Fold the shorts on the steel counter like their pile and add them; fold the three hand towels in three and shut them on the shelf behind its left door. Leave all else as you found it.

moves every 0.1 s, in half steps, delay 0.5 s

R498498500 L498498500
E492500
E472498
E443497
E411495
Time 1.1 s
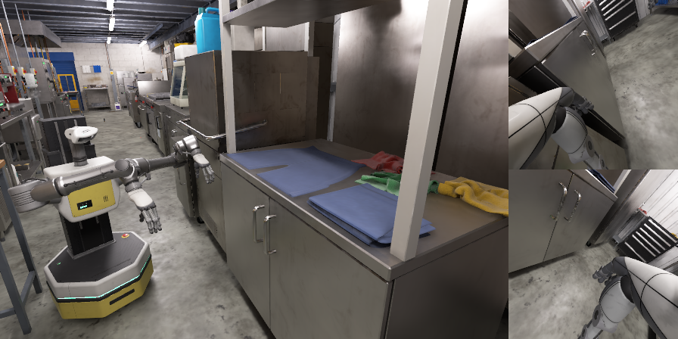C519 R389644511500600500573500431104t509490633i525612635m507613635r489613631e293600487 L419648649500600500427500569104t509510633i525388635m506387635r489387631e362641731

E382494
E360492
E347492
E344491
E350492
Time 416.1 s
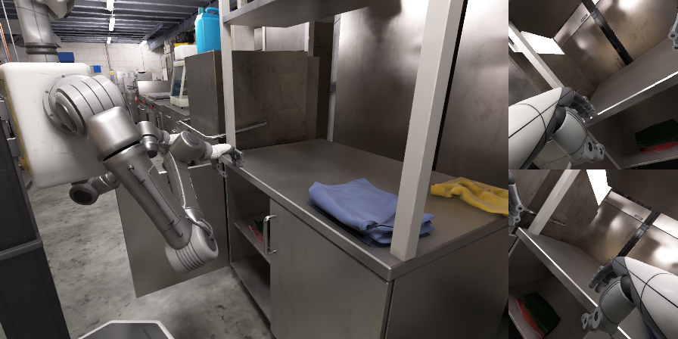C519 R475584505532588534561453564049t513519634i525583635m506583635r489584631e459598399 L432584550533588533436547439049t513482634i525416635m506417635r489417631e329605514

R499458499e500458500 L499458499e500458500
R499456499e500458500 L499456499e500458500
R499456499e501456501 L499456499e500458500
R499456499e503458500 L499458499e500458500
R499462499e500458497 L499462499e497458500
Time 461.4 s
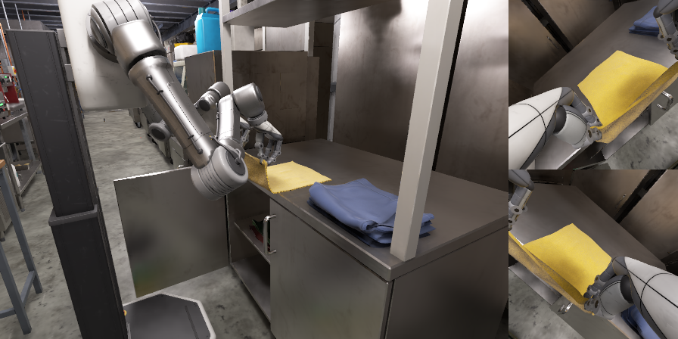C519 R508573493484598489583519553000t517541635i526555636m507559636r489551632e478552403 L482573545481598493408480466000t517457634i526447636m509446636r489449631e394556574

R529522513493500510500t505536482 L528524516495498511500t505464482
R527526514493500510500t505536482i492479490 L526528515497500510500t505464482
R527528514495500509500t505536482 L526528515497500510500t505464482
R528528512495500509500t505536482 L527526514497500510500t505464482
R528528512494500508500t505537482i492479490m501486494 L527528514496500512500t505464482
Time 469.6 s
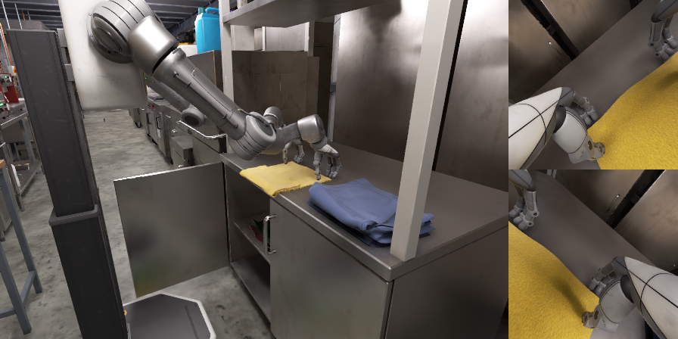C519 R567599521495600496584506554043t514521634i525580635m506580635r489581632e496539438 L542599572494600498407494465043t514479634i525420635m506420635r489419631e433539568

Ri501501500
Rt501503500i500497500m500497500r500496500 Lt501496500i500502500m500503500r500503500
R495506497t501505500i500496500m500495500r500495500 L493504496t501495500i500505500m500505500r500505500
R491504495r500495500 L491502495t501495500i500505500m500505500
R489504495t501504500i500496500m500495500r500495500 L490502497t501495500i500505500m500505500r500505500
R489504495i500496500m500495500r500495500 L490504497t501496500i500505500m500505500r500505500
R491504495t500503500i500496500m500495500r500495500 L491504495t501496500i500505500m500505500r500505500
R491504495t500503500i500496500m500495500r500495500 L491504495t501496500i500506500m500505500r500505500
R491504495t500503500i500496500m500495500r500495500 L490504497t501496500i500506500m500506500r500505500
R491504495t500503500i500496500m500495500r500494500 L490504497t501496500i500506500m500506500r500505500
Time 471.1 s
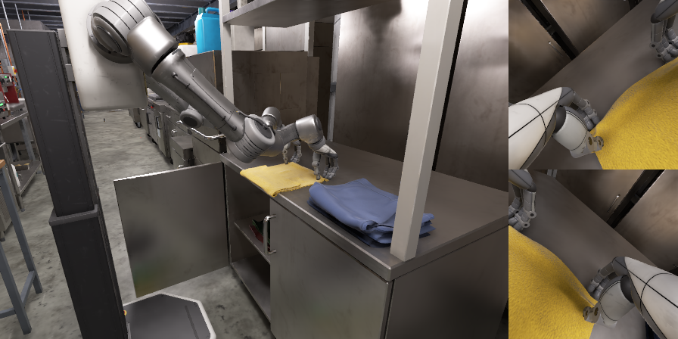C519 R565599520495600496584506554025t515530634i525573635m506568635r489568632e495541436 L540599571494600498407494465021t515469634i525431636m507432636r489432631e431540568

R491504495t501504500i500495500m500494499r500494500 L490504497t501495500i500507499m500506499r500505500
R491504495t501505500i500495500m500494499r500495500 L490504497t501495500m500506500r500505500
R493504496i500495500m500494499 Lt500499500i499507499r500505500
R495504497t501506500i500494500m500498499 Lt501490497i498506498m499504498r500504500
Rt500502500i500494500 L494506499t503475491i496513495m499508495
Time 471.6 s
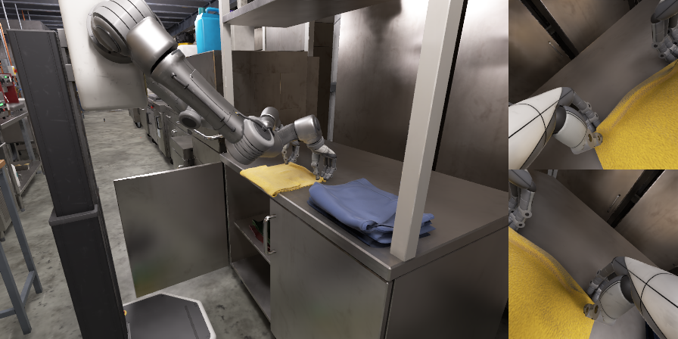C519 R564599519495600496584507554013t516535634i525567635m506561636r489558632e494541435 L539599570494600498407494465006t516463634i525440636m507441636r489440631e429541568

Rt500502499i500493499 Lt505463484i495519491m499512493
Ri499492498 Lt505461482i495522490m499513493
Rt502512497m499496498 L497504501t505462482
Rt503526492i497488495m499492497 Lt505462481
Rt505537484i495482491m499489494 Lt505462481i495523489m496514493
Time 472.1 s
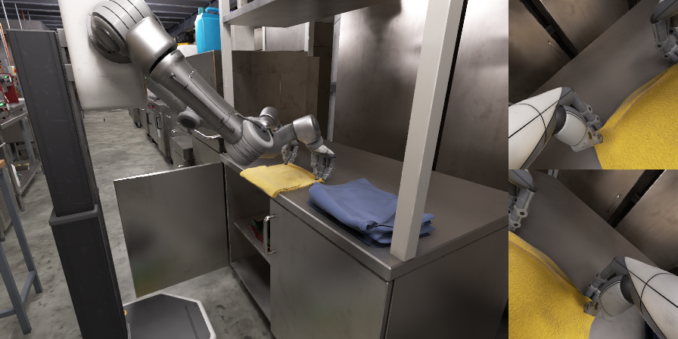C519 R563599519495600496584507554007t516537635i525561636m507558637r489551632e494542434 L538599569494600498407493465002t516463635i526444636m507445637r489447631e429542568

Rt505539481i495481490m499488493 Lt505461481
Rt505538482m499487493 Lt505462482
Rt505536483i493483492 Lt505462482i494522490
Rt504535483 Lt505461482
R497504496t504535483 L495502502t505461482
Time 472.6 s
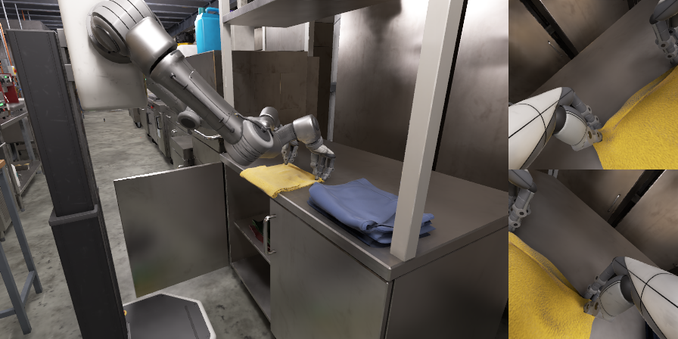C519 R563599519494600496584507554003t516538635i526556636m506558636r489551632e494542434 L537599569494600498407493465000t517460635i524444636m510444636r489448631e428542568

R496490496502500496500t505536483i494481491 L493490501502500496500t505461481
R492476494506500492500t504536483 L490476502504500493500t505460481
R488464492507500490500t504535482m501488494 L487466500504500488500t505460481m496515493
R485462490507500490500t504535482i494479490 L482462495504500488500t505460481m496515492
R481464488508500488500t504535482 L478466491504500488500t505460481i494522489
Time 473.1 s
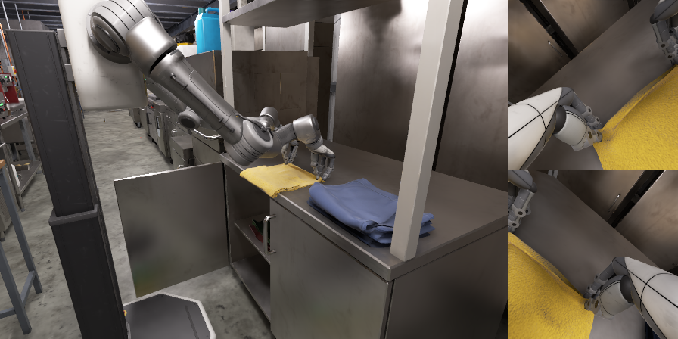C519 R563599519495600496584507554000t517541634i526555635m505558636r489551632e494542434 L538599569494600498407493465000t517461635i525445636m509444637r489448631e429542568

R479470487508500488500t505535482m499487494 L479470489505500487500t505460481
R479470487505500489500t505536482 L477470488506500488500t505461481
R478470486505500489500t505536482 L477470488505500489500t505461481
R478470486508500488500t505536482 L477470488504500488500t505461481
R479470487507500490500t505536482 L479472489504500488500t505461481
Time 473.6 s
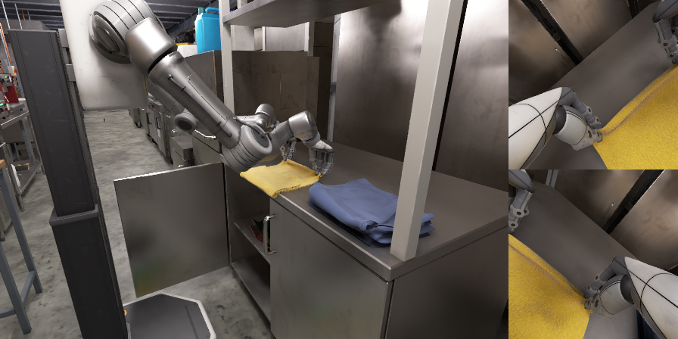C519 R561593518501600501584499554000t517542634i526556636m507557636r489551632e492544428 L536593569501600500406501465000t517460635i525445636m509444637r489448631e423545570

R487482491503500495500t505536482 L486482493502500492500t505461481
Rt505536482 Lt505461481
R498500499500500500500t505536482 Lt505461481
Rt505536482 Lt505461481i493523489
Rt505536482 Lt505461481
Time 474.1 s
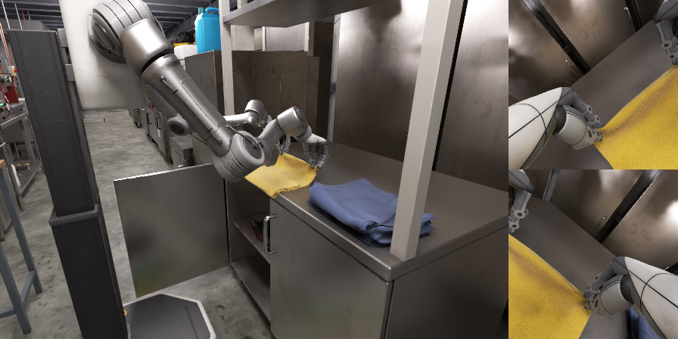C519 R556584515512599508583486553000t517542634i526556636m506557636r489551632e487549420 L531584566513599505407514465000t517460635i526444636m508444637r489448631e414549571

Rt505536482 Lt505461481
R495496497501500498500t505536482 L495496497501500498500t505461481
R482492491505500491500t505536482 L482490491505500491500t505461481
R468484484510500485500t505536482 L468484484508498484500t505461481
R459478479512498481500t505536482e462522460 L459480479508498479500t505461481e452524493
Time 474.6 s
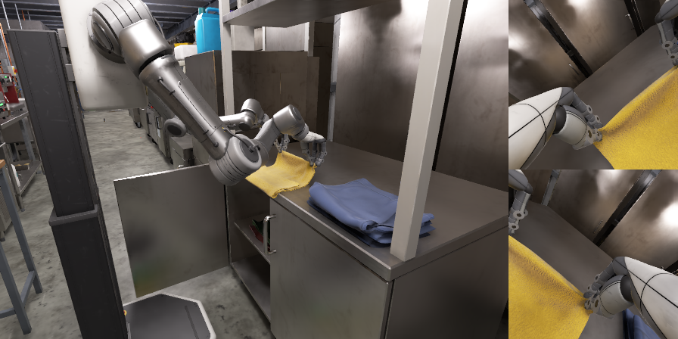C519 R555582514514599509583483553000t517542634i526556636m506557636r489551632e485549418 L529583565516599506408517465000t517460635i526444636m508444637r489448631e412550571

R459476479513498479500t505536482e460520460 L456478476508498479500t505461481
R461480480512498481500t505536482 L460480477508498479500t505461481
R461482480514498482500t505536482 L461482480508498479500t505461481
R461486480514500482500t505536482 L461486480508498479500t505462481
R460490482512500481500t505536482 L459492479508498479500t505462481
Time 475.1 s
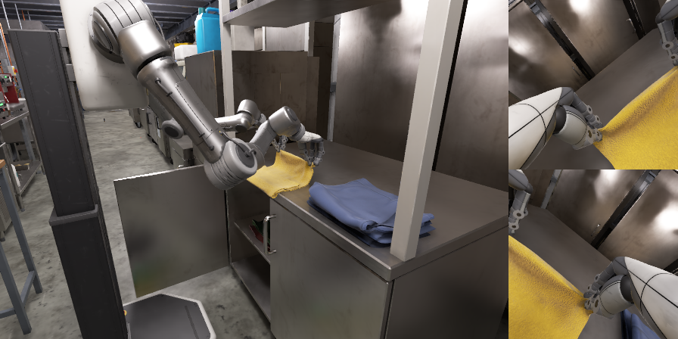C519 R552581512520597513582476552000t517542634i526556636m506557636r489551632e481552415 L527581564522597509409524465000t517460635i526444636m508444638r489448631e407553570

R458500481512500481500t505536482 L459502479508498479500t505462481
R459510479511502483500t505536482 L459512479509498482500t505462481e446518473
R459516479511502483500t505536482 L460516477509498482500t505462481e446516473
R458518481511502483500t505536482 L459516479507496481500t505462481e445516468
R458518481511504483500t505536482e411520498 L459518479507496481500t505462481e446514466
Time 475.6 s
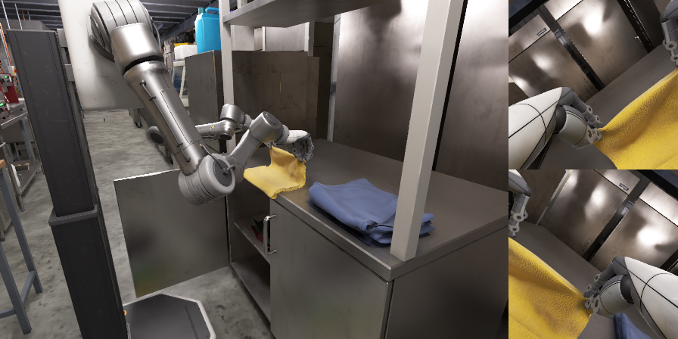C519 R542575507536590524575457549000t517542634i526556636m506557636r489551632e468558404 L517575558540590517416543466000t517459635i527444636m508443638r489448631e393560566

R458518481511504483500t505536482e405518506 L459520479507498481500t505462481
R463522481511502483500t505536482e402514516 L461524480506498483500t505462481
R466528483510502485500t505536482i494478490e414508515 L464528482507498486500t505462481
R467534486509504487500t505536482e440502503 L468532484507498486500t505462481
R469536486509502487500t505536482 L470536485507498486500t505462481
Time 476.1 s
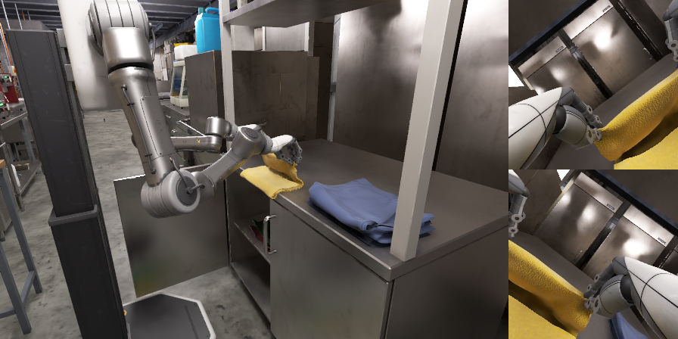C519 R532577502550581531568441543000t517543634i526556636m506557637r489551632e447564400 L507577553554581525426559468000t517459635i527444636m508443638r489448631e378565558

R469538486509502487500t505536482m499486493 L470536485505498485500t505462481
R470536485508502488500t505536482 L470532485505498485500t505462481
R470532485508500488500t505536482 L468532484506500488500t505463481
R470528485505498489500t505536482 L470528485505500489500t505463481
R479516492t505536482 L479516492t505463482
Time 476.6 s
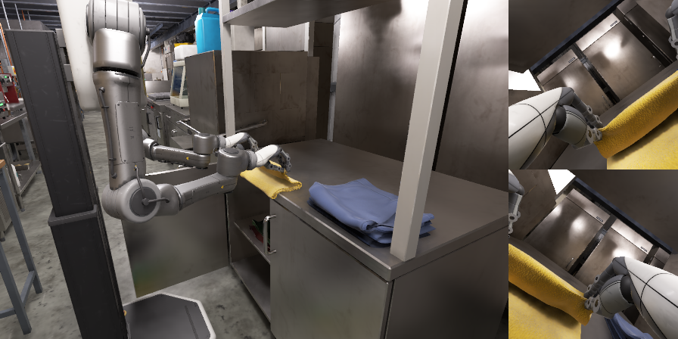C519 R523583498562570536560428535000t517543635i526556636m506557637r489551632e425567401 L497583549564570532437571470000t517459635i527444636m508443638r489448631e366566552

R492506498503500499500t505536482 Lt505463482
R498500499t505536482 Lt505463482
R498500499500500500500t505536482 Lt505463482
R498498499t505536482 Lt505463482
Rt505536482 Lt505463482
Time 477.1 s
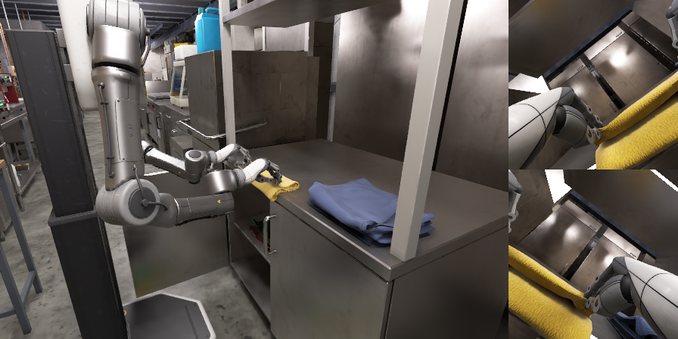C519 R515592494570559539552420530000t517543635i525556636m504556637r489551632e429564391 L490592545572559536447580474000t517458635i527443636m508443638r489448631e361566553

Rt505536482 Lt505463482
Rt505536482 L499500502t505463482
Rt505536482 Lt505463482
Rt505536482 Lt505463482
Rt505536482 L498498499t505463482
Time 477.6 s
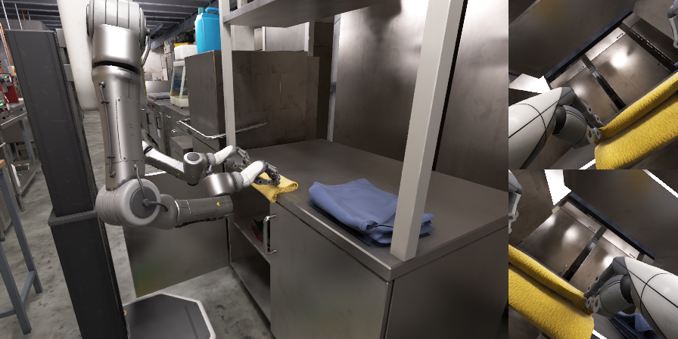C519 R514593494570559540551419529000t517543635i525556636m504556637r489551632e430564390 L489592544572559536447581474000t517458635i527443637m508443638r489448631e361566553

Rt505536482 Lt505463482
Rt504532485i495481491m502490494r500502500 Lt504467484i494521491m497514492r500498500
Rt501515493i499497498m502500497r500508500 Lt501484493i497503498m498502496r500491501
Rt499494499i499510500m502512500r500518500 Lt499505499i499491499m499490498r500484501
Rt498486500i499515500m501515500r500515500 Lt498513499i500488499m500485499r500481501
Rt497483501i499516500m501513499r500508499 Lt497516500i500484499m500485499r500488499
Rt498490501i499508499m500506499r500506500 Lt498510500i500491499m500493499
Rt500497500i499501499m500501499 Lt499503501i500498500m500498500
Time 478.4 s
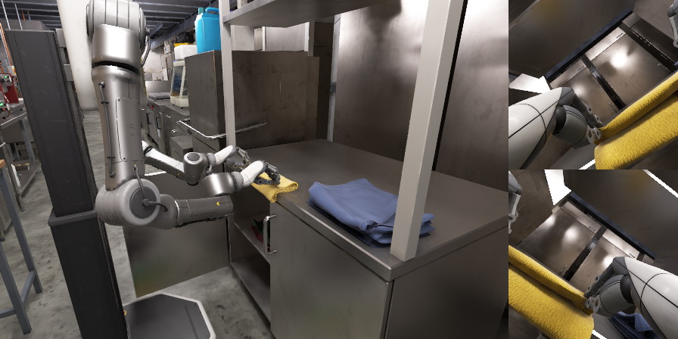C519 R514593494570559540551419529000t517543635i526556636m505556637r489552632e429564390 L489592544572559536447581474000t517458635i526443637m507443638r489448631e361566553

Lt500499501i500502500
Rt500501500m500499500r500501500 Lt500497500i500500499m500499500r500501500
Lt501492498i500503499m500502499r500504500
Lt501493499m500502500r500505500
Lt500494499m500502500
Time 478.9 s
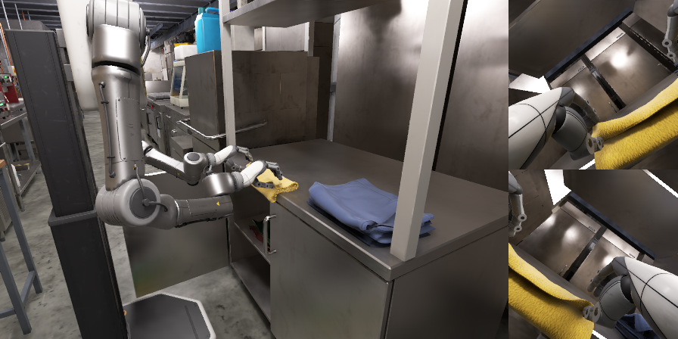C519 R514592493570559540551419529029t515528634i525574636m507573635r489569631e429564390 L489592545572559536447581474029t515472634i525426635m506427635r489428631e361566553

Lr500501500
Lt500499500r500501500
Lt499501500
Lt499502500
Li500499500
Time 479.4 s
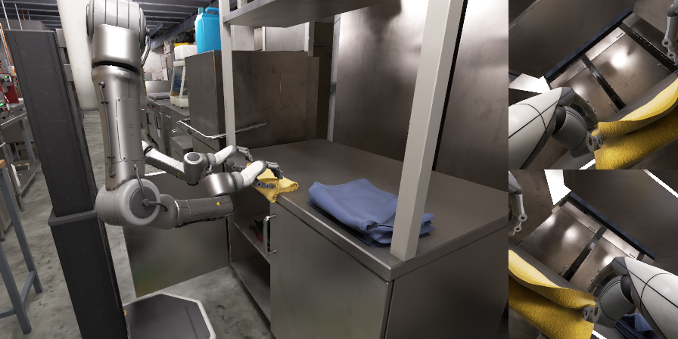C519 R514593493570559540551419529027t515529634i525572635m507572635r489573632e429564390 L489592545572559536447581474021t516466633i525429635m506428635r489431631e361566553

Lt499502501
Li500499501
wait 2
R489496495t500498500i500502500m500502500r500502500 L488496494
R479492489t499495500i500505500m500505500r500505500 L477492488t499506500i500495500m500495501r500495501
R471490486t499492500i500508500m500508500r500508500 L471490486t497515500i500487500m500487501r500488501
R471492486t498490500i500510500m500510500r500510500 L471492486t497521500i500482500m500483500r500483500
R473492486t498490500i500510500m500511500r500511500e478496486 L473494486m500486500r500487500
R475494487t498490499i500510500m500510500r500510500e475496487 L475494487r500488499
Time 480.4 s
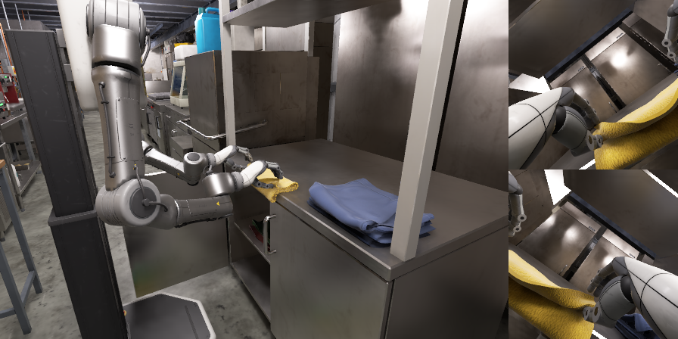C519 R514592493570559540551419529027t515529634i525572635m507572635r489573632e429564390 L489592544572559536447581474022t516467634i525428636m506429635r489433631e361566553

R474494489499500502500 L474494485m500497500r500492500
R471496490 L473494482497500501500t500501500
R470496489499500502500 L473498482r500498500
R471496487499500502500 L475498483499500502500
R471498490499500502500 L475496483501500503500
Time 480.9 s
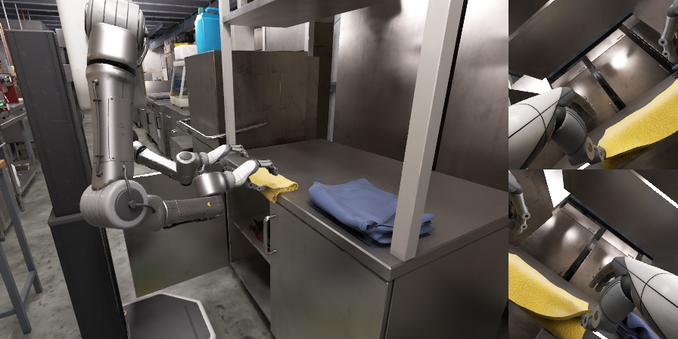C519 R508591490570559540551419529054t513516634i525586635m507586635r488587632e424562386 L482591541572559536447581474061t512487634i525410636m506410636r489415632e355565552

R473498491499500502500 L476498486498500504500
R483498494 L485498490
L493498496500500500500
hold
L500500500
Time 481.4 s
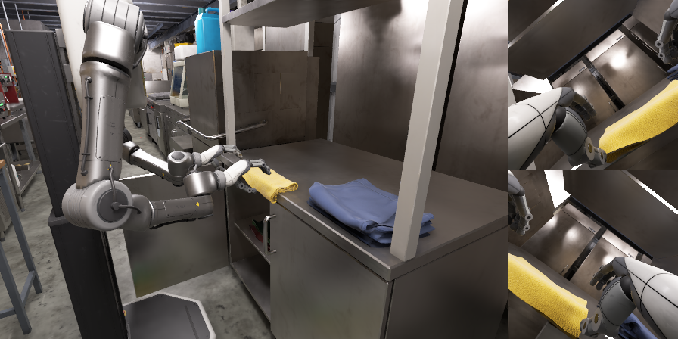C519 R500590487569561539553420530064t512511633i525591635m507591635r488591632e417561383 L475590536571561536446580473064t512489634i525409636m506409636r489408632e349565549

hold
R498498499
R498504499t500497500i500503500m500503500r500503500 L500504500t499504500i500496500m500496500r500496500
R501514498t499494500i500506500m500506500r500506500 L503514499t499507500i500492500m500493500r500493500
R504522500t499492500i500508500m500508500r500508500 L504522497t499508500i500492500m500493500r500493500
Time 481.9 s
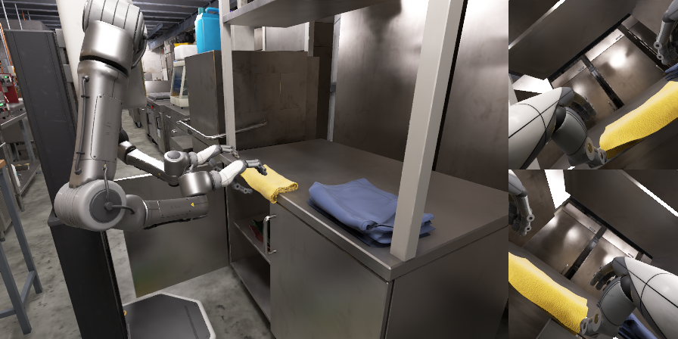C519 R497590486569561539553421530064t512511633i525591635m507591635r488591632e415560382 L473590535571562535445579473064t512489634i525409636m506409636r489408631e346564548

R504522500499498502500 L504524497
R504524502 L504524497m500498500r500498500
R502524501 L505524498
R502524501 L504524500
R506520501 L506522501
R511518505 L510520503
